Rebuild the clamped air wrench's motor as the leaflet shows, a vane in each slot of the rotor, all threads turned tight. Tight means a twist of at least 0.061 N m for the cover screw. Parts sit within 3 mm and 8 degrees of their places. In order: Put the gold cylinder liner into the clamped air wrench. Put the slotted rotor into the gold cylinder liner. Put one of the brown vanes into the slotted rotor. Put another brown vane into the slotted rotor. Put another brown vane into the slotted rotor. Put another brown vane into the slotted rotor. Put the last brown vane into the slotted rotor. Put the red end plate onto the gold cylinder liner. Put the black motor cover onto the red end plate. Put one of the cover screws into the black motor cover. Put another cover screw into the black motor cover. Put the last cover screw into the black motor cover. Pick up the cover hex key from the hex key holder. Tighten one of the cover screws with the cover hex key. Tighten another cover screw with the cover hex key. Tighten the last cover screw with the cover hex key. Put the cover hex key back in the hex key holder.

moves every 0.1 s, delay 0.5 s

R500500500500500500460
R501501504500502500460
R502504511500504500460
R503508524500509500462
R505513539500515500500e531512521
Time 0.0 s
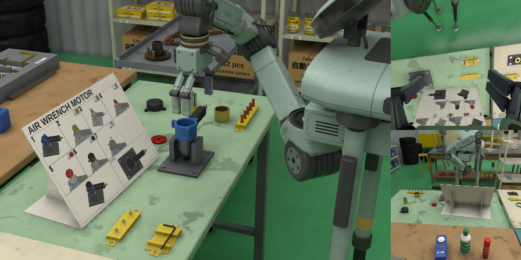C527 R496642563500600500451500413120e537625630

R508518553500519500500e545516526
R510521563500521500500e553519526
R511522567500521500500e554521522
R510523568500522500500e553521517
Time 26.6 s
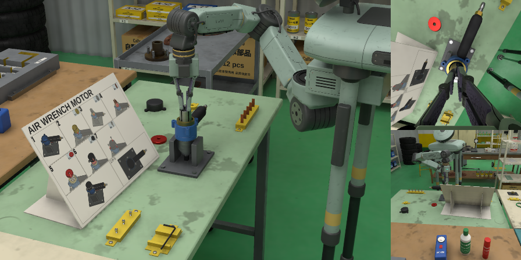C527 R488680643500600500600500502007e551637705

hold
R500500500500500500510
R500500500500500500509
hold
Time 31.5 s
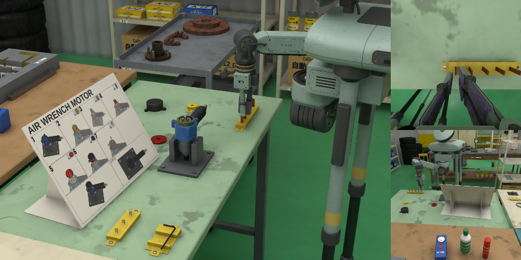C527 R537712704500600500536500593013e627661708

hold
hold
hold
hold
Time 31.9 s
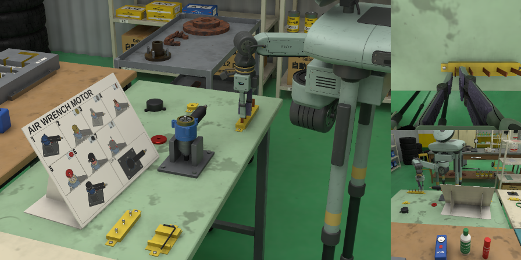C527 R537714704500600500536500593013e627662708

hold
hold
hold
hold
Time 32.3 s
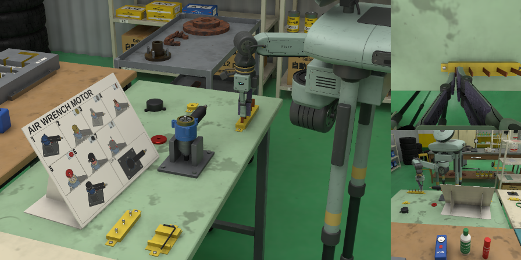C527 R537713704500600500536500593002e627662708

hold
R500494500
R500486499
R497475496500499500500
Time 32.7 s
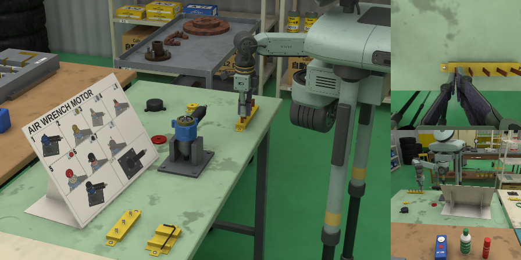C527 R537713704500600500536500593002e627662708

R493466490500497500500
R483461478500493500500
R475460466499490500500
R468463458499488500500
R465466454499486500500
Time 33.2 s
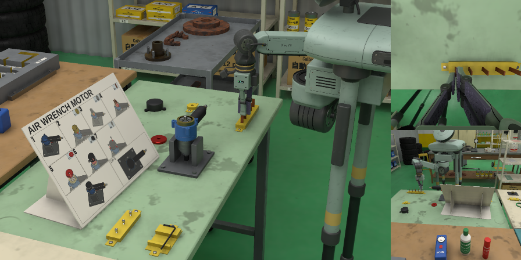C527 R537710704500600500536500593002e626659708

R463470451500485501500
R463473451500485501500
R462474449499485501500e436485504
R462476449499485500500e433491502
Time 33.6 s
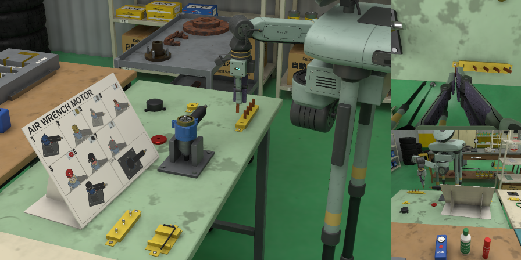C527 R530694694500600500526500597002e614649710

R463478450499485500500e431493497
R465480453500486501500e433497493
R469485458500487501500e442497490
R474491466500489501500
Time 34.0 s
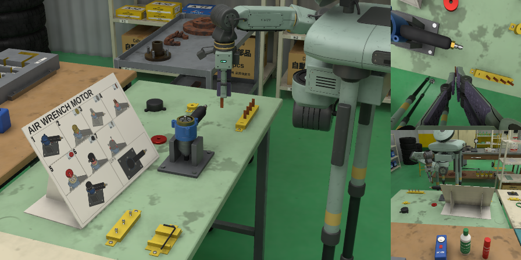C527 R515681674500600501505499600002e591638712

R482499476499492501500
R488506484499495501500
R494511493
R498511498
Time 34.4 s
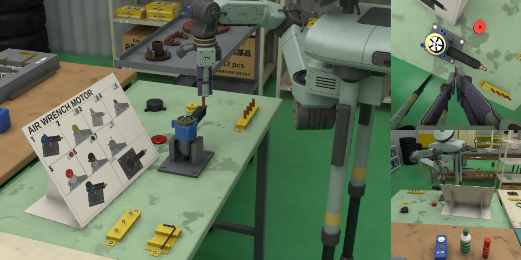C527 R500672654500600500484500599002e564636709

R500507500500500500500
hold
hold
hold
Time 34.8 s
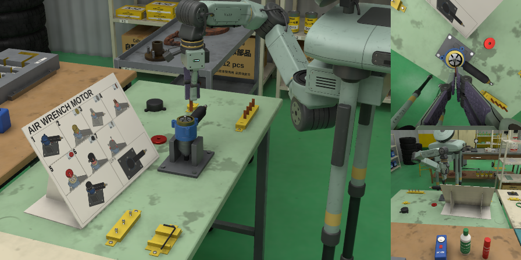C527 R493673645499600500474500597002e556635706

hold
hold
hold
R500501500500501500500
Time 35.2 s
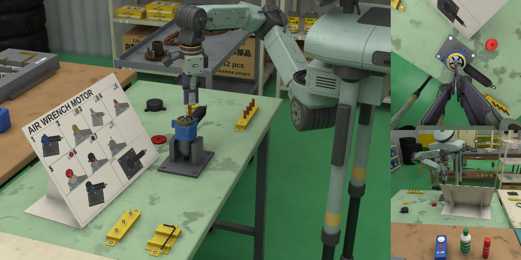C527 R493675644499600500474500597002e555636706

R500503500501502500500
R500504500e498503501
R500504500501502501500e495508503
R500505500e493512505
R500507500e493512504
R499510500e495510503
R500512500
R500511500
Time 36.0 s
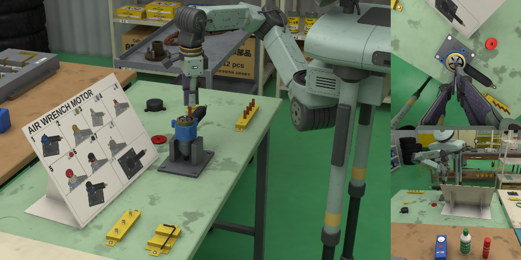C527 R493676644499600501477499597002e555637707

R500508500
R500505500
R500502500
hold
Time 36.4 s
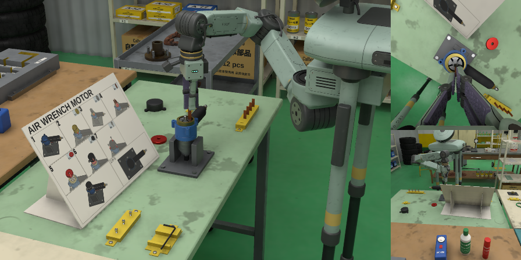C527 R493681644499600501477498597002e553641708

hold
R500500500500500500510
R500500500500500500506
hold
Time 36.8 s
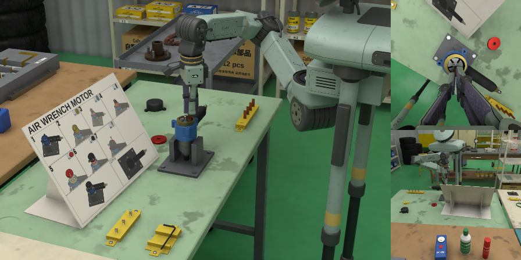C527 R493682644498600501477499597002e553642709

hold
hold
hold
hold
hold
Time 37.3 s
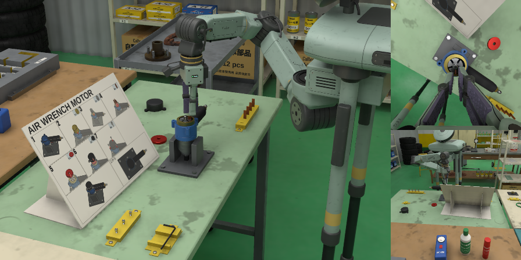C527 R493682644498600501477499597012e553642709

hold
hold
hold
hold
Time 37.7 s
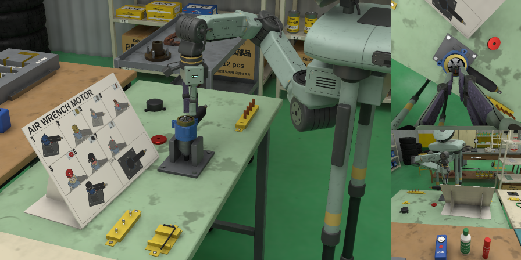C527 R493682644498600501477499597012e553642709

R500494501500500500503
R502490503500500500503
R509490512500503500500
R517495524500506500500
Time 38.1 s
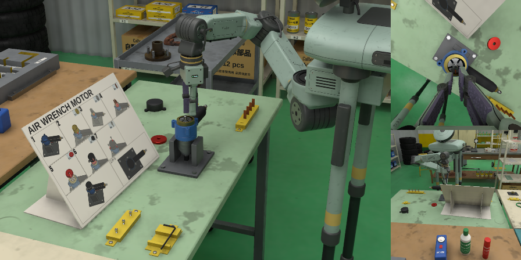C527 R493682644498600501477499597012e553642709

R526501538499509499500
R534506548499511499500
R537510553500513500500
R539513555500514500500e571512507
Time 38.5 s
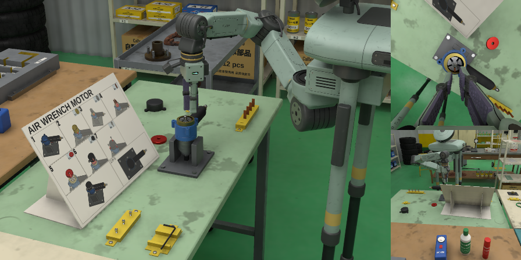C527 R495679648498600501480498598015e555641709

R539515555500513499500e572509500
R540517556500514499500e575504491
R539518555500514499500e567507487
R539520555500514499500e564501480
